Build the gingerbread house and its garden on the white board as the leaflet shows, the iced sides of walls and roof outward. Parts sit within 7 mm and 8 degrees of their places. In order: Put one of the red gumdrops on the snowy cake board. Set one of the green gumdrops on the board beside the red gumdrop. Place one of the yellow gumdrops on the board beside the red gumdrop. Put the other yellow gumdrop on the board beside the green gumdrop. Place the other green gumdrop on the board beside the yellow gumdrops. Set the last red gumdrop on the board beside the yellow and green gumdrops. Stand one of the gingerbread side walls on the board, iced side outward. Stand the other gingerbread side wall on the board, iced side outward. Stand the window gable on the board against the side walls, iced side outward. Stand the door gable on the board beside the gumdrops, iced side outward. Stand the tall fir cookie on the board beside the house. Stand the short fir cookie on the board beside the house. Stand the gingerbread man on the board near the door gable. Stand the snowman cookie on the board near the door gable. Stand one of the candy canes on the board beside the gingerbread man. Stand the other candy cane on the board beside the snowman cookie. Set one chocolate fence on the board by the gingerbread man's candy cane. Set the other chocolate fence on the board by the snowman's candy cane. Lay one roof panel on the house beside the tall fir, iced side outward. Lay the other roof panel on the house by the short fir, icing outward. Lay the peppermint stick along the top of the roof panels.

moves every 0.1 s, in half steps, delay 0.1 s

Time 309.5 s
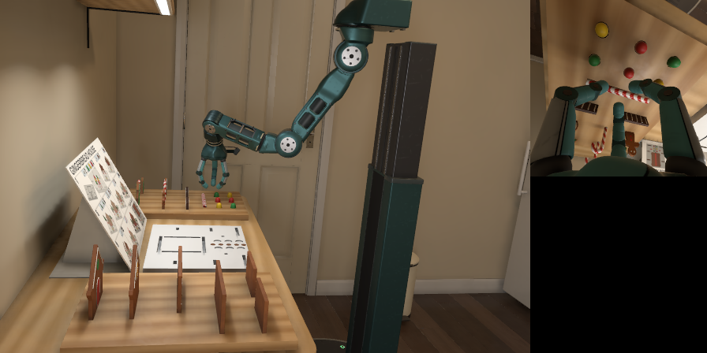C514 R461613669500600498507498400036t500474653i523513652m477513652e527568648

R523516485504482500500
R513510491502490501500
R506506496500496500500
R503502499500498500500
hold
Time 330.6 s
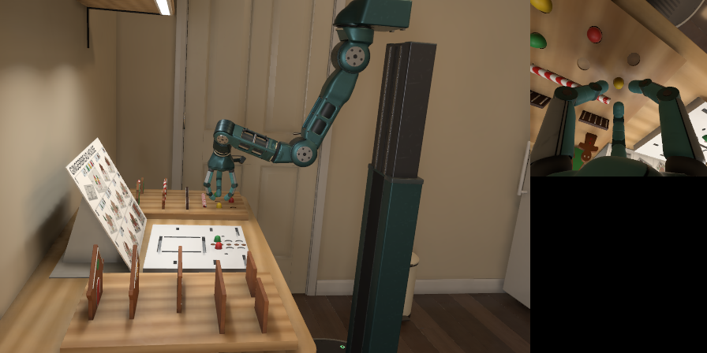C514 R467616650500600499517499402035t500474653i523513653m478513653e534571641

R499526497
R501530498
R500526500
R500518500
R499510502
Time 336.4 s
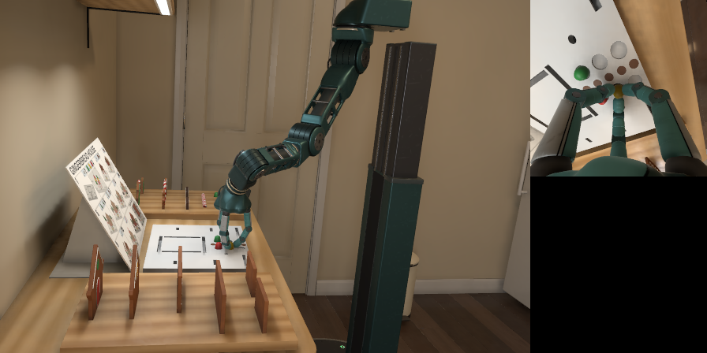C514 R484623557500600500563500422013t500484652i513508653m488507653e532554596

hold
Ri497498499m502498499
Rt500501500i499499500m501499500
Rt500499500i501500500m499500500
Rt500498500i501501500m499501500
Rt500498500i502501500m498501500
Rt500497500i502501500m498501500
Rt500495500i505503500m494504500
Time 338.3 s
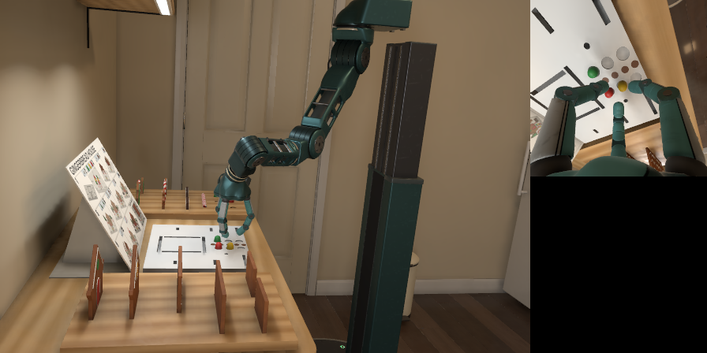C514 R482613563500600500561500421036t500474653i523513652m477513652e533558602

R474482603501512498500
R475490608501510498500
R480494608500510500500
R483496607502512501500
R484498610503512499500
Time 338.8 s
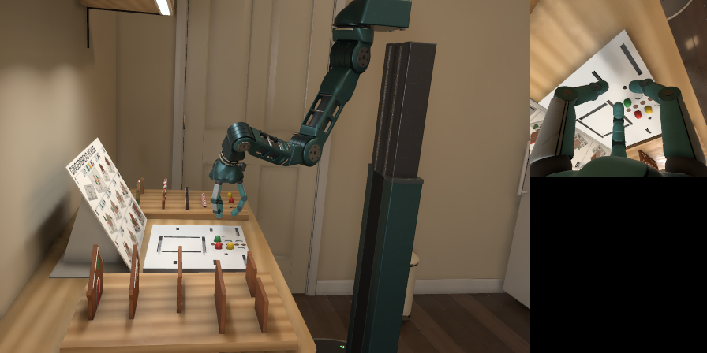C514 R476610593500600499552499414036t500474653i523513652m477513652e534567618

R484498610503512499500
R486498609503512499500
R488496610502512501500
R491498609502512501500
R493498610503514499500
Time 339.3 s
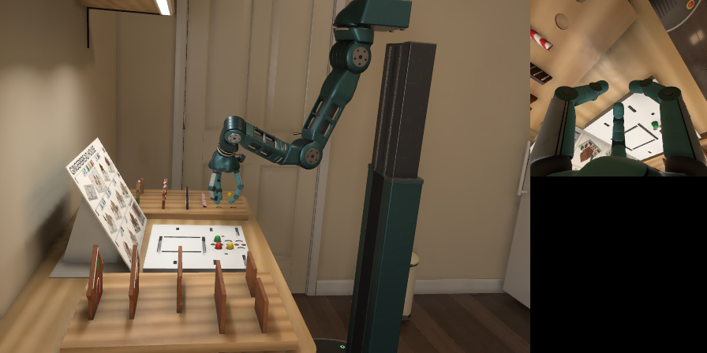C514 R472609623501600500542500409036t500474653i523513652m477513652e537571632

R493498610502514501500
R494500611502512501500
R497502610502512501500
R499502611502514501500
R500506609502514501500
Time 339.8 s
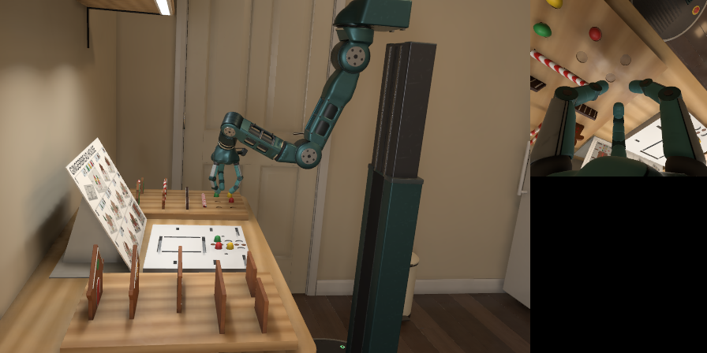C514 R471609654501600500530500404036t500474653i523513652m477513652e538573642

R502510608502512501500
R506516606502512501500
R509518596501510503500
R508520578499508502500
R510522561500508500500
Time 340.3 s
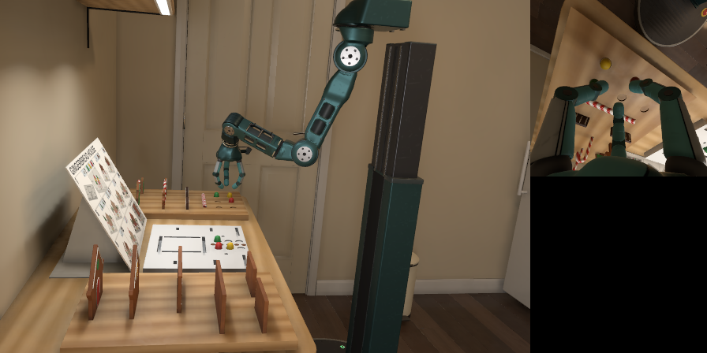C514 R472614681500600499520499402036t500474653i523513652m477513652e538573650

R507516539
R505510521501502503500
R503506508500502500500
hold
hold
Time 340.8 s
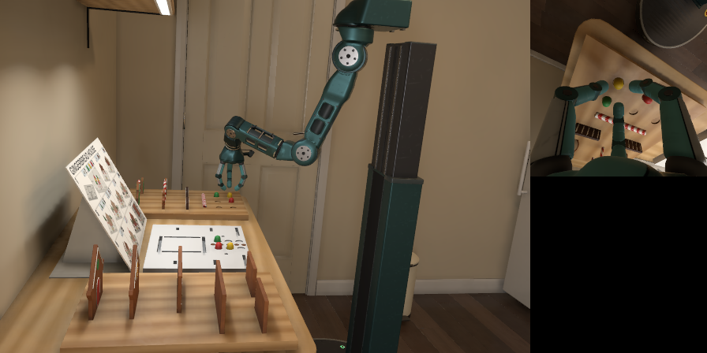C514 R474617687500600499517499401036t500474653i523513652m477513652e539573652

hold
hold
R501512498
R501524498501500503500
R500526500
R500524500
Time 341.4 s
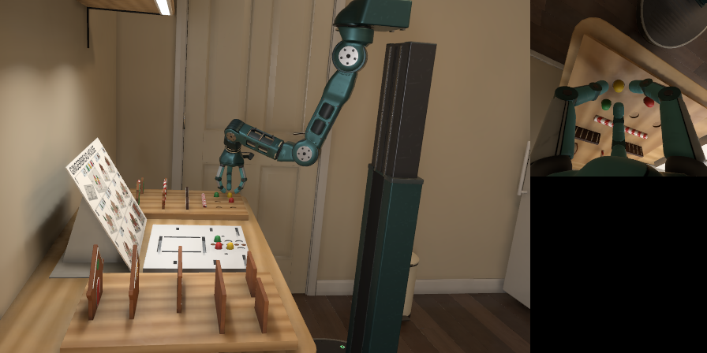C514 R473621686499600500517500401036t500474653i523513652m477513652e540573652

R500518500
R500510500
R500504500
hold
hold
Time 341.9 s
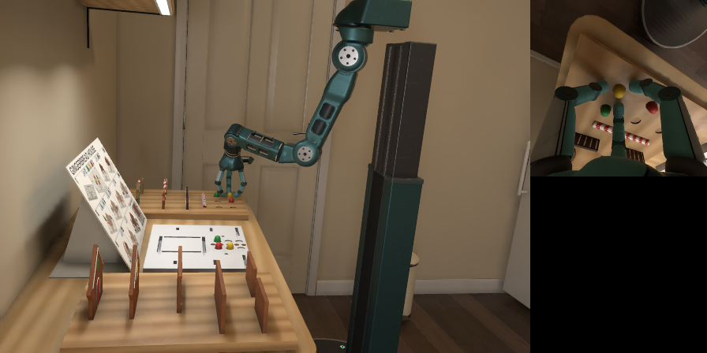C514 R473623686499600500517500401036t500474653i523513652m477513652e540573652

Rt500503500i498499500m502499500
Rt500506500i496498500m504498500
hold
Rt500505500i496498500m504498500
Rt500505500i496498500m504498500
Rt500505500i496498500m504498500
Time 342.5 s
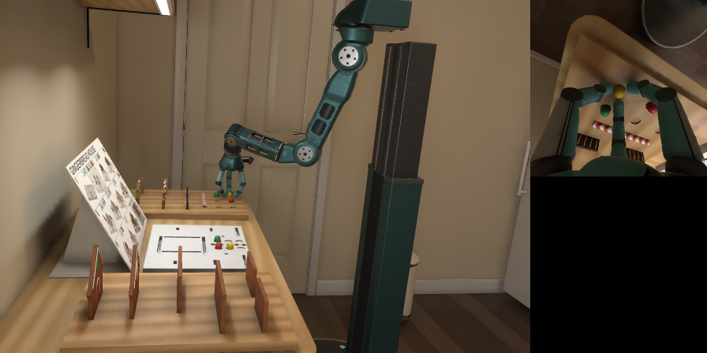C514 R473623686499600500517500401024t500481653i518511652m482510652e540573652

Rt500505500i496498500m504498500
Rt500505500i496498500m504498500
Rt500506500i496498500m504498500
Rt500500499i498499500m504498500
Ri501500500m504498500
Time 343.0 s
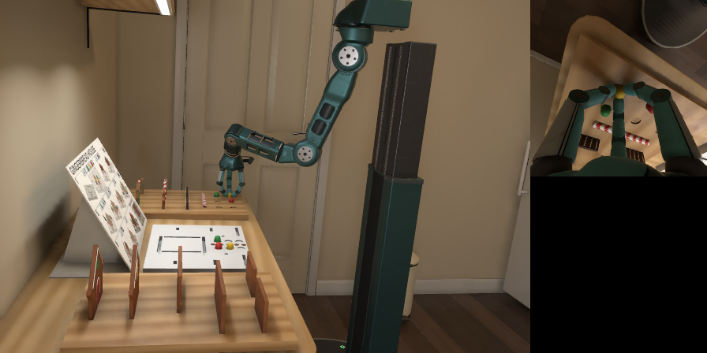C514 R473623687499600500517500401014t500486654i515509653m487508653e540573652

Rt500504498i498499499m501499499
Rt500507498i495497498m502499498
Rt500506499m502499498
hold
Rm503498499
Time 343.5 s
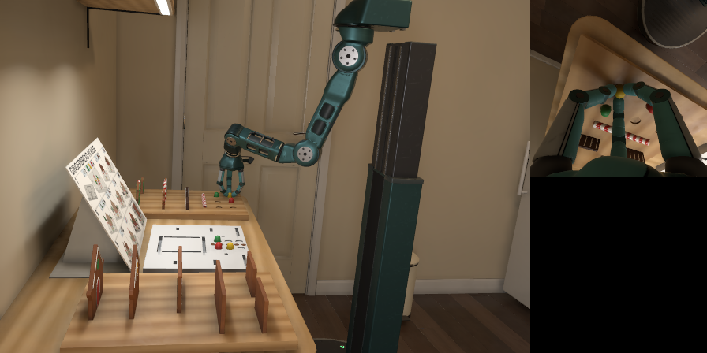C514 R473623687499600500517500401012t500487653i515508653m488507652e540573652

hold
Rt500503498i497498498m502499499
Rt500501500i499499500m501500500
Rt500499500i501500500m499500500
Rt500499500i501501500m498501500
Rt500498500i502501500m498501500
Rt500498500i502501500m497502500
Rt500493500i505503500m495503500
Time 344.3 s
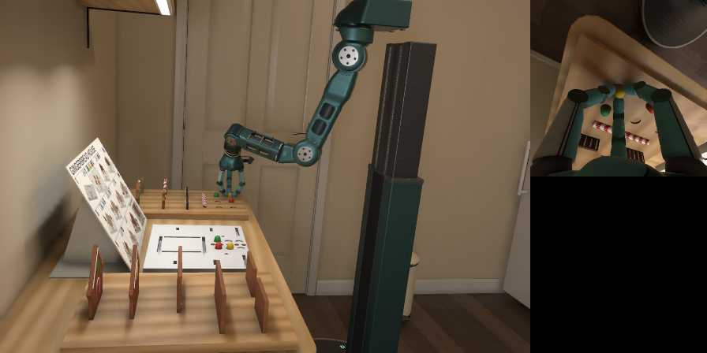C514 R473623686499600500517500401017t500485653i516509653m486508652e540573652

Rt500490499i505503500m494504500
Rt500493499i503502499
Rt500498499
hold
hold
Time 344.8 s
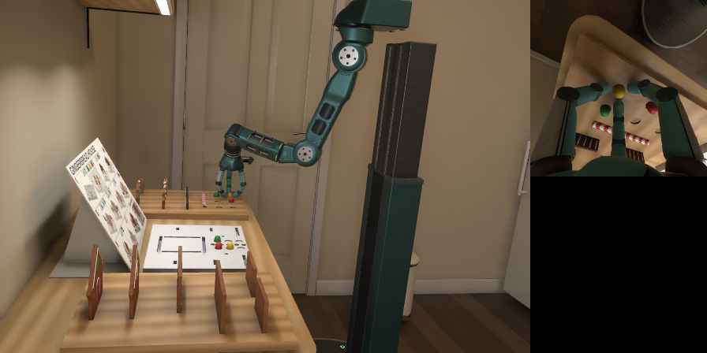C514 R473623686499600500517500401030t500477652i521512652m480512652e540573652

hold
R501498498t500502500i498499500m502499500
Rt500505500i497498500m504498500
hold
Rt500505500i496498500m504498500
Rt500504500m504498500
Rt500504500i496498500m504498500
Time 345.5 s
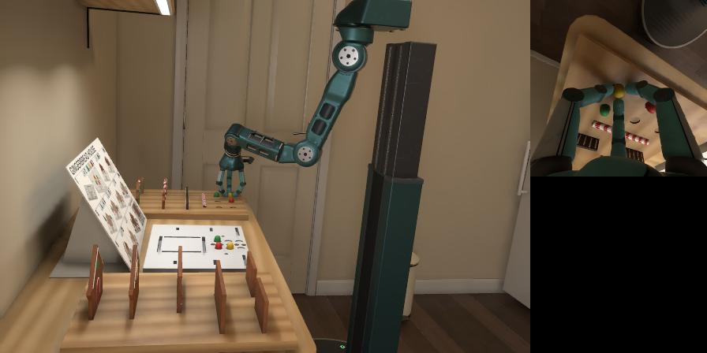C514 R474623686499600500517500401019t500483652i516509652m484509652e540573652

Rt500504500i496498500m504498500
Rt500500501i496498500m504497500
Rt500499500i501500500m504497500
Rt500502500i499500500m501500500
Rt500505498i496498498m503498498
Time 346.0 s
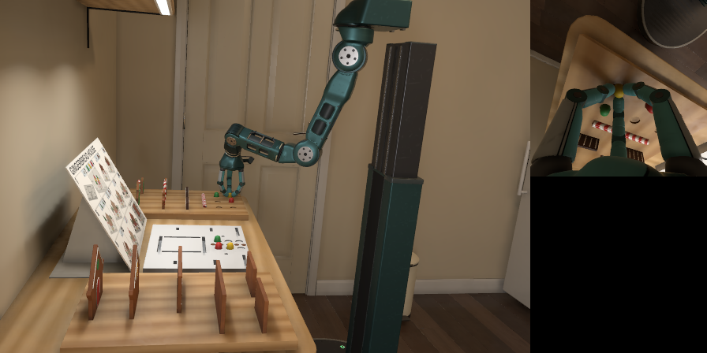C514 R474623686499600500517500401014t500484653i515509653m488507653e540573652

hold
Ri495497498m504498498
hold
hold
R500488500
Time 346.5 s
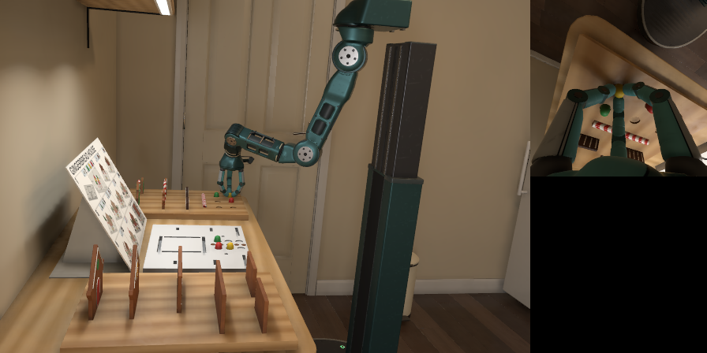C514 R474623686499600500517500401012t500486653i514508653m489507652e540573652

R501474498
R496470485501498498500
R492470467501496498500
R488466438501492498500
R484464414503488499500
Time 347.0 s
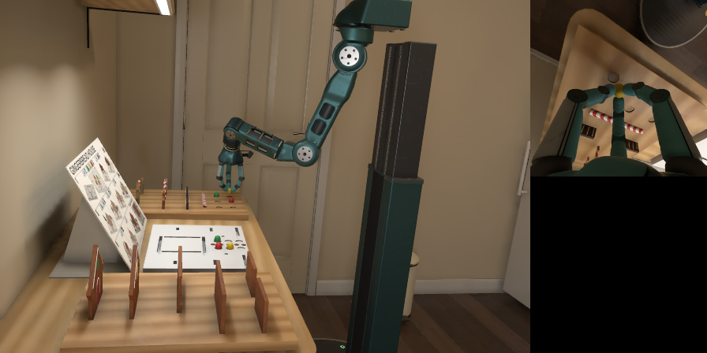C514 R472615679500600500520500402012t500486653i514508653m489507653e539573649

R487468400501486498500
R494476394498488499500
R499484393498488499500
R502490392499486497500
R505494391499486497500
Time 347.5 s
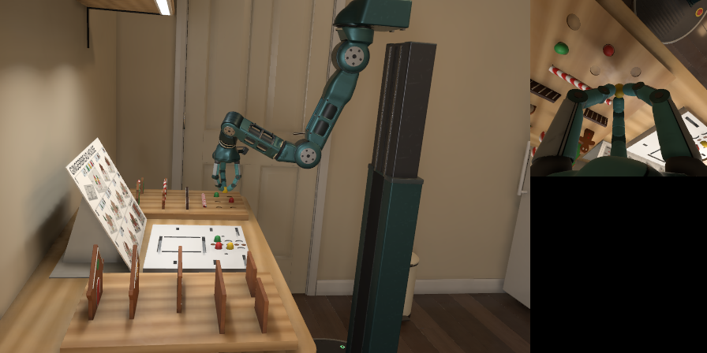C514 R471609650501600502532501405012t500486653i514508653m489507653e538573641

R509498391498486499500
R511500392498486499500i495499498
R511502392498486499500i495499498
R513504393498486499500i495499498m504499498
R516504392498486499500i495499498
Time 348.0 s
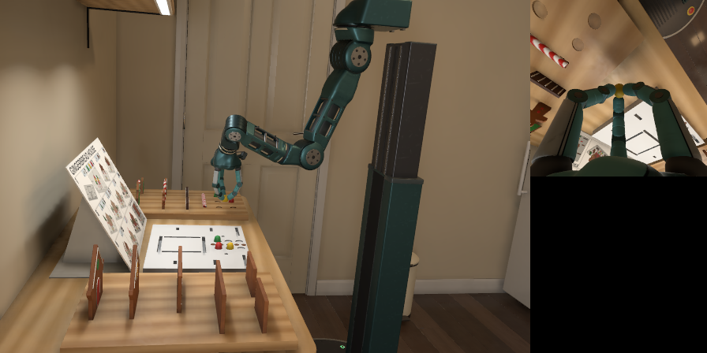C514 R474609620501600502545501411012t500486653i514508653m489507652e538571631

R516506392498488499500i495499498m504499498
R515508393498488499500i495499498m504499499
R517510393498486499500i494499498m504499499
R516512394497486501500i494499498
R515516398497488501500i495499498m504499498
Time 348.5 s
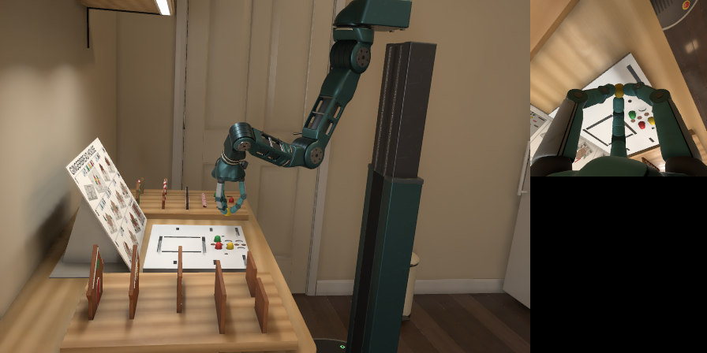C514 R479612590501600501556501417012t500486653i514508653m489507653e536567617

R515520407497488501500i495499498m504499498
R511522423499490502500i495499498m504499498
R507520441499492502500i495499498m503499499
R503514462497494501500i495499498
R502510479i495499498m504499498
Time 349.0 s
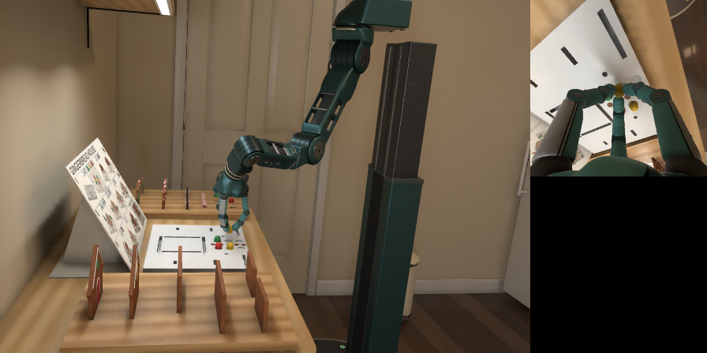C514 R481617571500600501562501422012t500486653i514508653m488507653e535562607

R502506492i495499498m504499498
R501500498499500502500i495499498m504499498
Ri495498498m504499499
Ri495498498m504499499
Ri495499498m504499498
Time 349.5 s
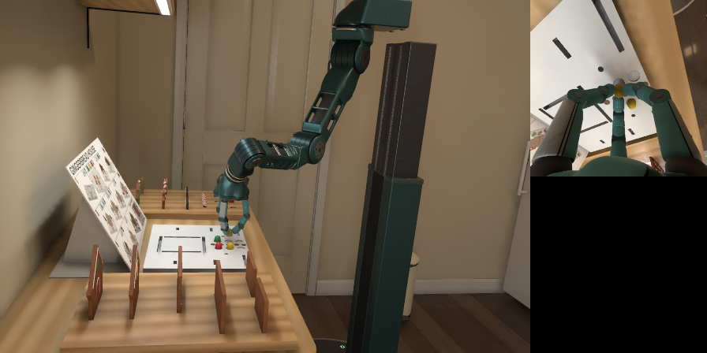C514 R482618570499600500563501422012t500486653i514508653m489507653e535562606

Ri495499498m504499498
Ri495498498m504499498
Ri495498498m504499499
R500502500i495498498m504499499
R498510499i495498498m504499498
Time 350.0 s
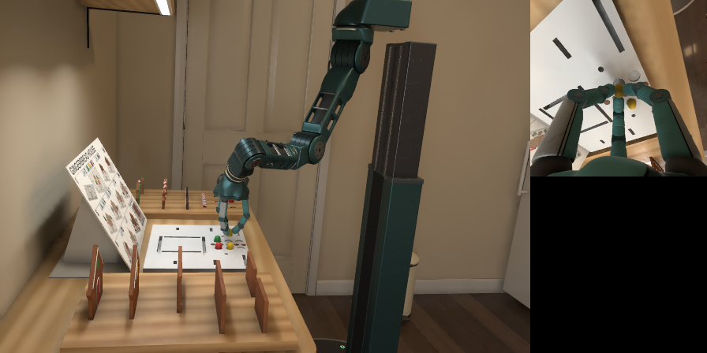C514 R482618570499600500563501422012t500486653i514508653m489507653e535562607

R496518500498500499500i495499498m504499498
R497518501i495498498m504499498
R500516500i495498498m504499498
R500512500i495498498m504499498
R500508500i495498498m504499498
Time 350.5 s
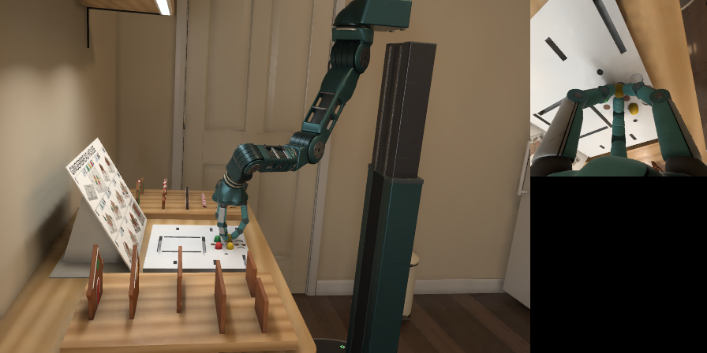C514 R481622570500600500563500422012t500486653i514508653m489507653e535562607

R500506500i495498498m504499499
R500506500i495498498m503499499
R500504500i495498498m504499498
Ri495498498m503499498
hold
Ri495498498m503499499
Rt500502499i496499498m503499499
Rt500501500i499500500m501500500
Rt500499500i501500500m499500500
Rt500499500i501501500m499501500
Rt500498500i502501500m498501500
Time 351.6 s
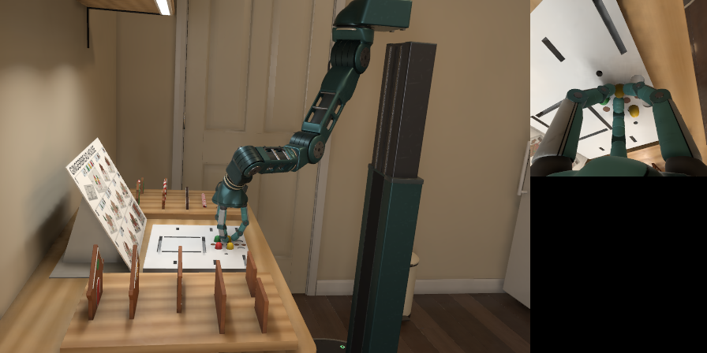C514 R481623570500600499563500422014t500485653i515509653m488507653e535562607

Rt500497500i502501500m497501500
Rt500494500i505503500m494503500
Rt500493500i505503500m493504500
Ri503502500
hold
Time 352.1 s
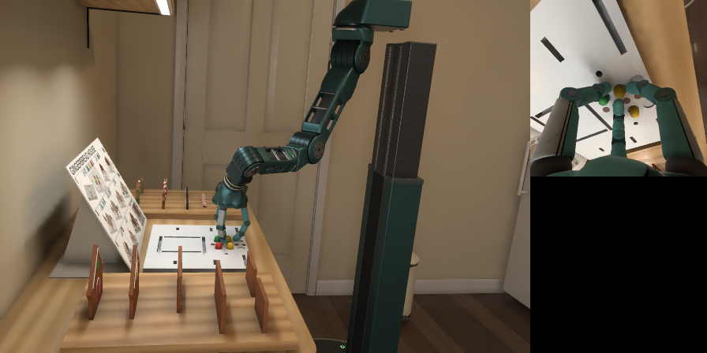C514 R481623570500600500563500422029t500477653i520512653m481511652e535562607

hold
hold
R500484500
R499466502t500498500i502501500m498501500
R496458512500502500500t500497500i503502500
R491458527501506498500m498501500
